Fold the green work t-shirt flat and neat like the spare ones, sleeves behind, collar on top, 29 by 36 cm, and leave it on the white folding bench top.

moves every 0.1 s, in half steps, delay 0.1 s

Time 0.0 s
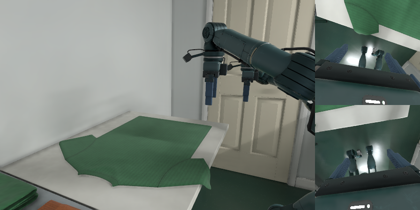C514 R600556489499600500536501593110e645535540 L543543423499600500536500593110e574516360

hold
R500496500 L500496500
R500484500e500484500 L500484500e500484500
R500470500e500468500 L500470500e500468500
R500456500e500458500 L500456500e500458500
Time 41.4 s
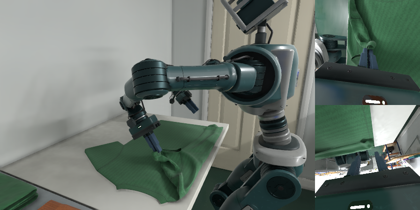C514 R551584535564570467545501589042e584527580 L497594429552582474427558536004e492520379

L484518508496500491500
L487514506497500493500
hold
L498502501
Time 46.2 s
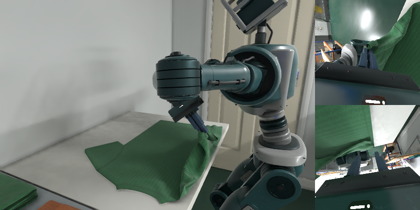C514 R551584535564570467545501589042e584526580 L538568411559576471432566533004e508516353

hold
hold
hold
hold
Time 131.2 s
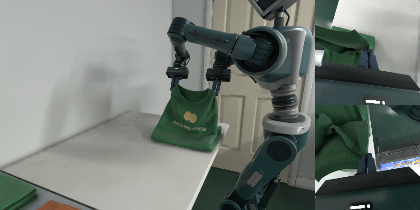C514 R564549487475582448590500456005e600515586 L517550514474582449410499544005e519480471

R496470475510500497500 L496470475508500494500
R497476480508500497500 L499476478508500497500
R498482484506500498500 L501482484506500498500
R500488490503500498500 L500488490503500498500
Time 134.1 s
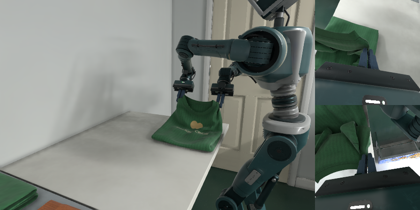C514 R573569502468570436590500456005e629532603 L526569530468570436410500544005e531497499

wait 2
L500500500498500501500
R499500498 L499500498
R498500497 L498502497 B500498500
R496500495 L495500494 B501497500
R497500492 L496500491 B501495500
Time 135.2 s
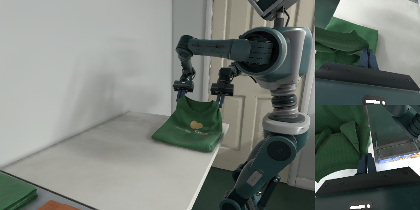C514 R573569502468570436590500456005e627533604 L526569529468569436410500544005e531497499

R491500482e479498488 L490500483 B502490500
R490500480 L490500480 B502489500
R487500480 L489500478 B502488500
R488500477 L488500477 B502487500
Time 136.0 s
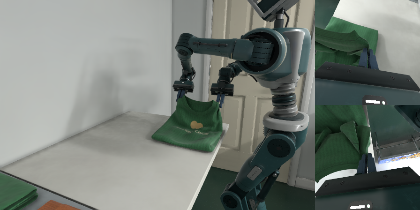C514 R573569502468570435590500456005e622535606 L526569529468569436410500544005e531494501

R484500472 L483500470e488486474 B503484499
R484500472 L486500471e488488474 B503484499
R484500469 L484500469 B502483500
R484500469 L484500469 B502483500
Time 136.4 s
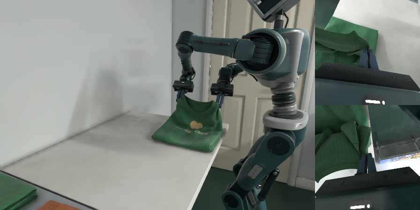C514 R572569502468570436590500456005e620536606 L526569529468570436410500545005e532492502

R486500471 L486500471 B503483500
R483500470 L484500469 B503483500
R482500469 L482500469 B503483500
R483498470 L483498470 B503483500
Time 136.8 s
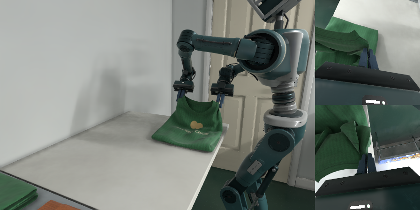C514 R572569502468570436590500455005e619537607 L526569529468570436410500544005e533490502

R486498471 L484498472 B503483500
R484500472 L486500471 B502484500
R484500472 L486500471 B502484500
R484500472 L486500471 B502485500
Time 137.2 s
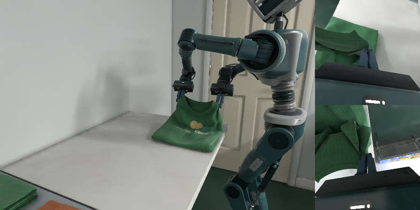C514 R572569502468570436590500455005e619538607 L526569529468570436410500544005e534489503

R486500475 L485500474 B503485500
R486500475e483494478 L486500475 B503486500
R488500477 L487500480 B502487500
R489500478 L489500478 B501488500
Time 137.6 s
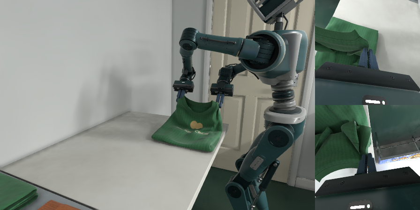C514 R572569502468570436590500456005e618537607 L526569530468569436410500544005e536489503

R490500480 L489500478 B502488500
R491500482 L490500480 B502489500
R491500484 L491500484 B502491499
R491500484 L492500486 B501492499
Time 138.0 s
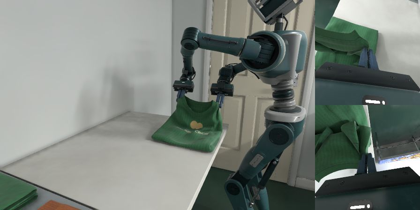C514 R573569502468570436590500455005e618537607 L526569530468569436410500544005e537488504

R492500486 L493500488 B501493500
R496500491 L496500491 B501494501
R497500492 L496500491 B501495500
R496500495 L497500492
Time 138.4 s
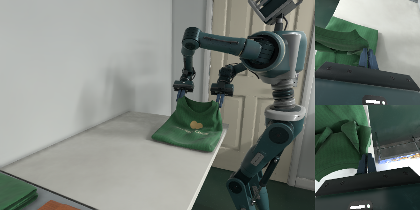C514 R573569502468570436590500455005e619537608 L526569530468570436410500544005e538488504

R498500497 B500498500
L499500498
hold
hold
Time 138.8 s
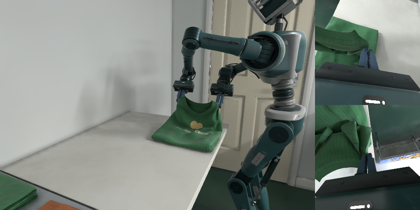C514 R573569502468570436589500455005e619537607 L526569530468570436410500544005e538488504

hold
hold
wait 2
R501504504498500501500 L501504504498500501500
R503508510497500502500 L502508509497500502500
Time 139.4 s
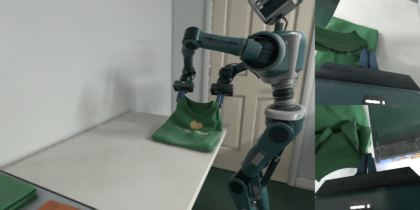C514 R573569502468570436589500455005e619537608 L526569530468569436410500544005e538488505

R505512514494500502500 L504512512494500502500
R505514516492500503500 L506514515492500503500
R507516520491500504500 L506516518491500504500
R508518521491500504500 L506518521491500504500
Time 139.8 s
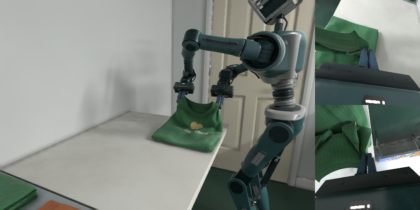C514 R573572506466566433589500455005e623541613 L527572533466566432410500544005e539491511

R510522523489500506500 L506522521489500506500
R509522526489498506500 L505524524489500506500
R509524526489498506500 L506526525489500506500
R508526527488500507500 L506526525486500505500
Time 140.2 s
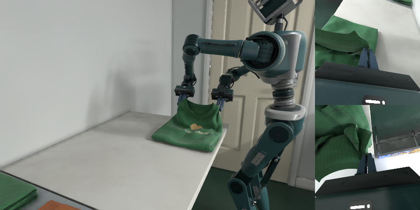C514 R575576511464559428590500456005e630545619 L528577537464559427410500544005e542498521

R509528526486500505500 L508526524486502505500
R509526528486500505500 L509526526489502506500
R508526524489500506500 L506524525489500506500
R507526522489500506500 L505524524489500506500
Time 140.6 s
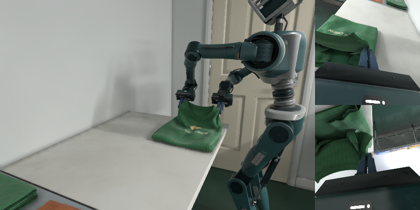C514 R577582517462550423590500456005e638549624 L530582543462550423410500544005e547506531

R507524522489500506500 L506524521489500506500
R506524521489500506500 L506522518491502504500
R505522516491500504500 L505520516491502504500
R505518514492500503500 L504518515494500505500
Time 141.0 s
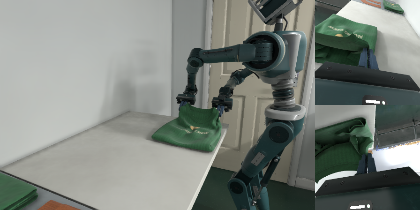C514 R579587521460543419590500455005e641549628 L531587547460543419410500545005e552513537

R504514512494500502500 L504514512495500504500
R503512510494500502500 L504510509497500502500
L502506506
R500502503
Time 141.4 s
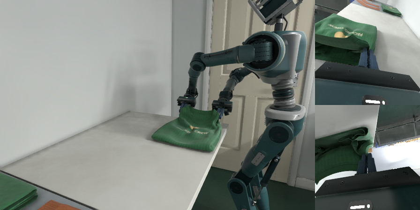C514 R579590523459538417590500455005e639545630 L532590549459539417410500544005e555517540

hold
hold
hold
hold
L500500500497500500500
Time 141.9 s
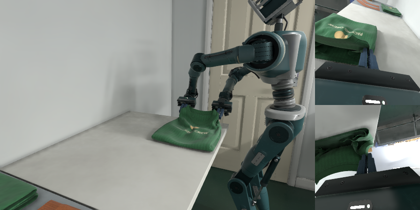C514 R579590523459538417590500456005e639545630 L532590549459539417410500544005e555517540

hold
L500500500500500500500
hold
hold
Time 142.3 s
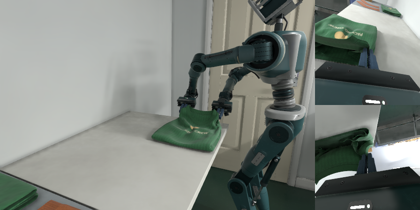C514 R579590523459538417590500456005e639545630 L532590549459538417410500544005e555517540

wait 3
R501504502 L502504503498500501500
R504506505498500501500 L502506506
R504510509495500504500 L503510510496500501500
R504512512495500504500 L504512512494500502500
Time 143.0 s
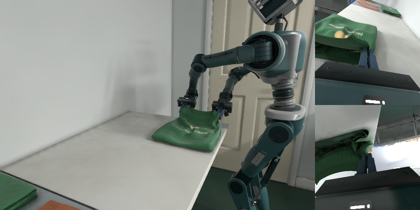C514 R580591524459537417590500455005e638542630 L532591550459537417410500544005e557520542

R504514515495500504500 L505516514492500503500
R505514514492500503500 L505514514494502505500
R505514514492500503500 L505514514495502504500
R505512514 L504514512494500502500
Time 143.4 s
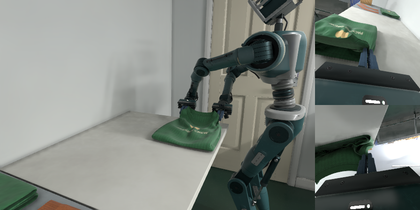C514 R581594527458532415589500455005e633537630 L533594553458532415410500544005e562526545

R506510511497500502500 L504510509
R503508508497500502500 L504508509497502502500e513524498
Le506516498
hold
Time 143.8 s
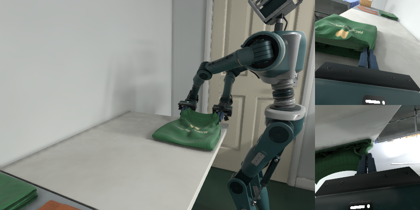C514 R582596529457529414589500455005e633536630 L534596555457529414411500545005e566531546

R500500500
hold
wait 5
L500500500500498500500
hold
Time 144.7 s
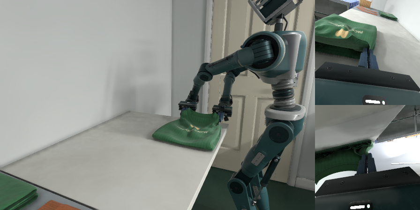C514 R582596529457529414590500455005e633536630 L534596555457529414411500545005e566531546

hold
hold
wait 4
R501502502500500500523 L500502500500500500523
L500502503
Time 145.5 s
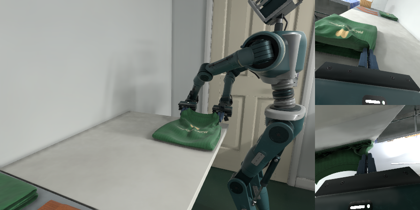C514 R582596529457529414590500455011e633536630 L534596555458529414410500544010e566531546

R501502502502500499500 L499502506502500499500
R502502503 L500502507503500498500
R505500506502500499500 L502502509503500498500
R506500511503500498500 L504500512503500498500
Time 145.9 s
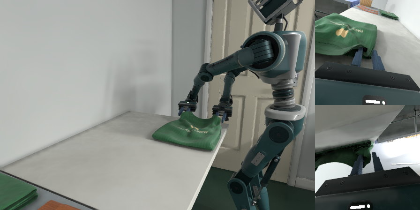C514 R582597530458530415590500455028e634536631 L534597556458531414410500544028e567531547

R509500518506500498500 L507500520508500497500
R513500528506500498507 L512498529509500496507
R518498534506500498500 L514496535512500496500
R519496536506500495509 L516496535514502495507
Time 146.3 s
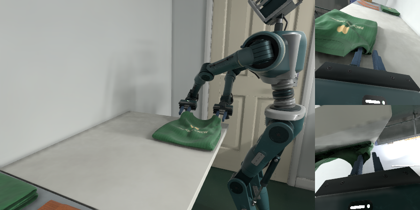C514 R585596535458534416589500455028e636533635 L537596562459537417410500544035e569530549

R519492536509500496500 L518494537515500494500
R519488538511500494511 L518490537516500491500
R517480540512500493500 L516482535518500491500
R519476538514500492505 L515476534520500490503
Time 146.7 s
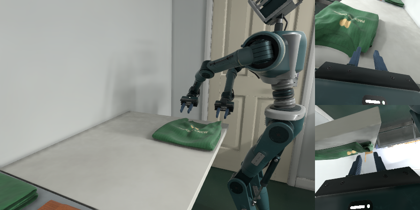C514 R589594543459543419589500455039e641527642 L541594570461549422410500544037e568525550

R517472532517498492500 L512474529522500489500
R513470528517498492500 L511470522522500489500
R507466522518500491500 L508466517523500490500
R506462521518500491500 L506462515524500489500
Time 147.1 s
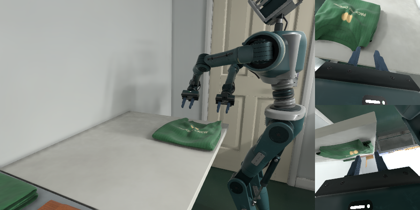C514 R592587550463555425590500455040e649524648 L543587575466564431411500545040e561515547

R502458519518500491500 L505458514523498488500
R498456514518500491500 L503456508523498488500
R498472507512500493500 L502472503514500492500
Re490478500
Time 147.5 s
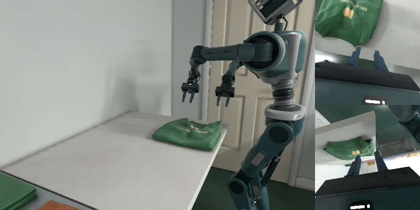C514 R592579553466566433590500455040e649517649 L544579577471576442410500544040e554506541

hold
L500500500500500500500
R500500500
hold
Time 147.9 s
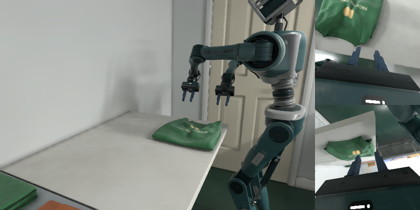C514 R592579553467566433590500455040e648516649 L544579577471577442410500545040e554506541

R500500500500500500497 L499502498
R496502491500500500497 L497502490
R491502482502500499500 L494504479500500500496
R488502474 L491504472
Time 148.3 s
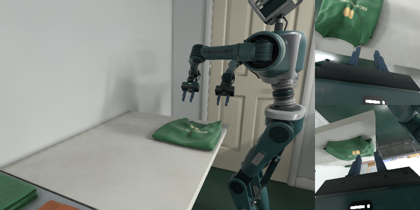C514 R591579551467566433590500455037e647517648 L543579575471577442411500545036e552505539

R486504471504500499495 L490506467500500500496
R483508468504500499500 L490508463
R482510463503500498496 L490512460500500500496
R483512460503500498500 L488516457
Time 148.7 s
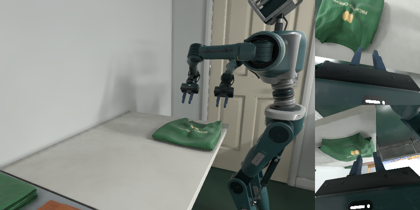C514 R588581544468568435590500456028e641521643 L541581567471577443411500545028e548504533

R480516460503500500496 L489518456500498500496
R480518460503500500500 L490522457
R482522459e468522464 L490526457
R480526457 L490532457
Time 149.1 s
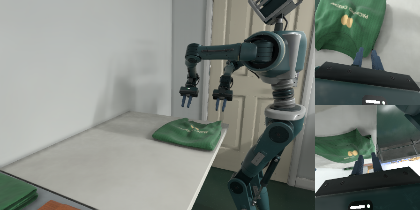C514 R584585535468570436590500456024e633526636 L539586558471577442410500544024e544505526

R482534456500500500495 L490536457500500500496
R485538464 L493540468
R494540475 L496540478
R500538490 L497538492
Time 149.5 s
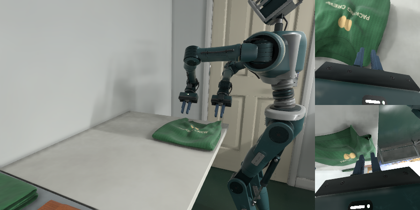C514 R581592527468570436590500456019e630533628 L537594551471577442410500544020e542509522

R506536498 L497536502
R508532501 L494530509
R510530503 L494526509
R509526506e507510500 L494522512
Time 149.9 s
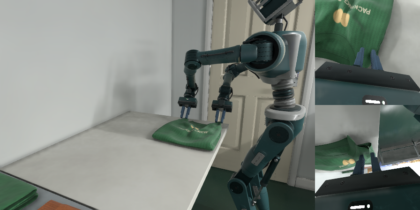C514 R582599527468570436590500456019e632538627 L536601552472577442410500544020e544514524

R511522504 L493518510
R511516504 L493514510
R512514503 L493512510
R510510503 L493510510
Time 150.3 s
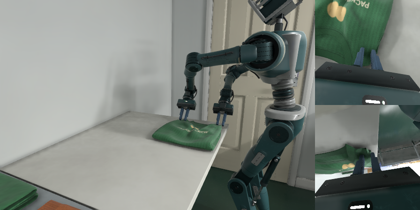C514 R584603528468570436590500455019e633540627 L535604554472577442410500544020e545517526

R507508502 L494506509
R504504502
hold
hold
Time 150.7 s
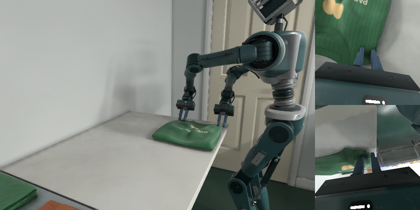C514 R585604529468570436590500455019e634541628 L534605555472577442410500544020e546517527

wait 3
L498502501
R503502500 L497502502
R503504500 L497504502
R503504500 L497504502
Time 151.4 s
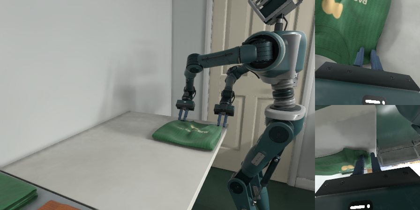C514 R586605529468570436590500455019e635542628 L533605556472577442410500544020e546518528

R503502500 L495502504
R504502499 L494502505500500500497
R506502498 L492502503500500500509
R506500498 L492500503
